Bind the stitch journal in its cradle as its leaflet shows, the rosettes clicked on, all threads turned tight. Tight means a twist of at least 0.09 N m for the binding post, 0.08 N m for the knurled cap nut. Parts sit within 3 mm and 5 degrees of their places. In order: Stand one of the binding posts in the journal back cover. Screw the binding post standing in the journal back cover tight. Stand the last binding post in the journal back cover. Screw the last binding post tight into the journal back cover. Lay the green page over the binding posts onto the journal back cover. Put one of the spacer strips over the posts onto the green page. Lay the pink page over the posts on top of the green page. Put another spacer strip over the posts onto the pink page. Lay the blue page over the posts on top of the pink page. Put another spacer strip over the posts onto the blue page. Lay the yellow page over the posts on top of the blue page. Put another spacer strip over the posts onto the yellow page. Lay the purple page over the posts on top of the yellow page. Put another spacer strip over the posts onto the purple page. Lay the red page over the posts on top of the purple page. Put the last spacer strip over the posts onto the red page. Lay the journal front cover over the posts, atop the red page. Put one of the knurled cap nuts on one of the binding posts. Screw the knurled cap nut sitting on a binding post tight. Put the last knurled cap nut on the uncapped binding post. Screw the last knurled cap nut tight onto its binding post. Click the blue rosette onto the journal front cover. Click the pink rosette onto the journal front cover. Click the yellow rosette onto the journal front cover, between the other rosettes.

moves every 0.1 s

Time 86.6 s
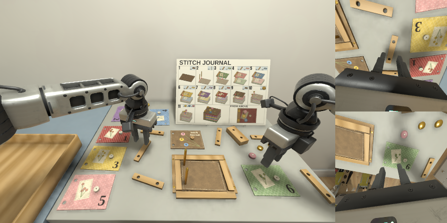C536 R574592316500600499586500551034e625538265 L475603344500600500406500534032e424537294 E490536

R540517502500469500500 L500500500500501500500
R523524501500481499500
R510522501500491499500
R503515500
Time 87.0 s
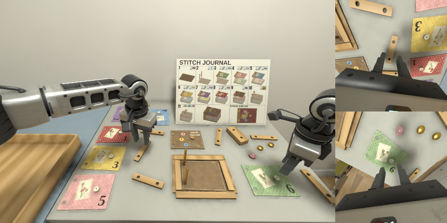C536 R586600316500600499565500576034e627536258 L475603344500600500406500535032e424538294 E490536

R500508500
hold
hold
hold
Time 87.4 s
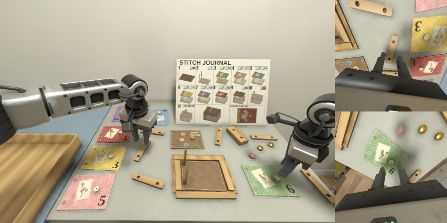C536 R586602316500600499565500576034e627536258 L475603344500600500406500535032e424538294 E490536

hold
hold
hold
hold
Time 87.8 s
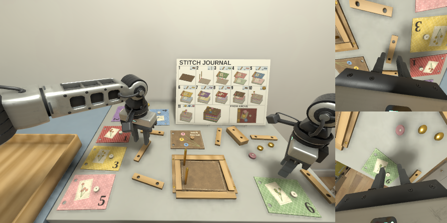C536 R586602316500600499565500576034e627536258 L475603344500600500406500535032e424537294 E490536

hold
hold
R502503495
R505507490501501500500
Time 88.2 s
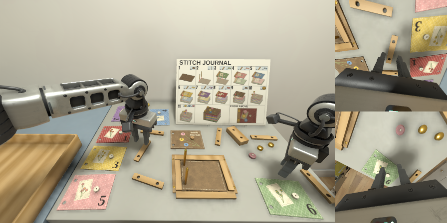C536 R586603316501600499565500576034e627536258 L475603344500600500406500535032e424537294 E490536

R507511484501502501500
R508512480500503501500
R507510483e503498484
R504507490500501500500e501500490
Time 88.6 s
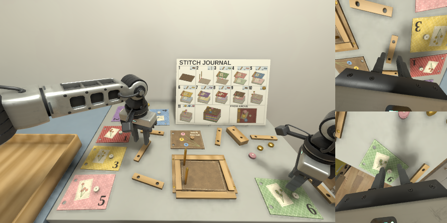C536 R589607308500600500567500574034e628534250 L475603344500600500406500535032e424538294 E490535

R502508496
R501511498
R500512500
R500512500
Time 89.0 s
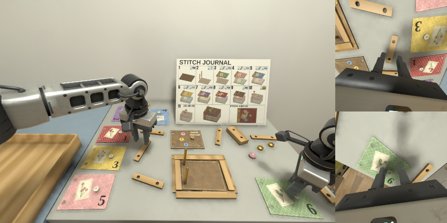C536 R590611307500600500568500574034e628534250 L475603344500600500406500535032e424537294 E490536

R500509500
R500506500
R500504500
hold
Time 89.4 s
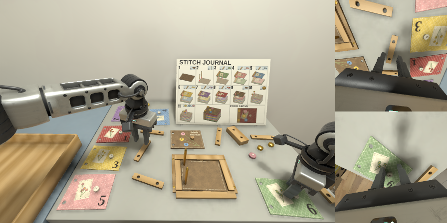C536 R590614307500600500568500574034e628534251 L475603344500600500406500535032e424537294 E490536

R500500500
R500499500500500500466
hold
R500500500
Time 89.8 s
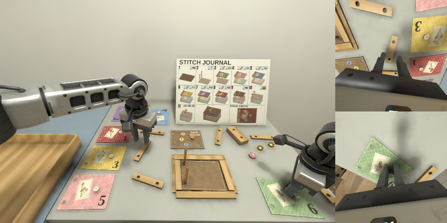C536 R590614307500600500568500574000e628534251 L475603344500600500406500535032e424537294 E490536

hold
hold
hold
R500500500500500500540
R500500500500500500540
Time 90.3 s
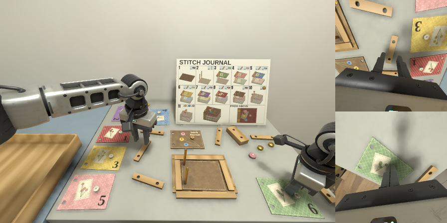C536 R590614307500600500568500574016e628534251 L475603344500600500406500535032e424537294 E490536

R500500500500500500540
R500500500500500500511
hold
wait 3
R500493500
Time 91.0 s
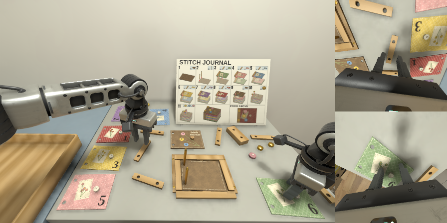C536 R590614307500600500568500574042e628534251 L475603344500600500406500535032e424537294 E490536

R500485500
R500477500
R500474500
R500479500
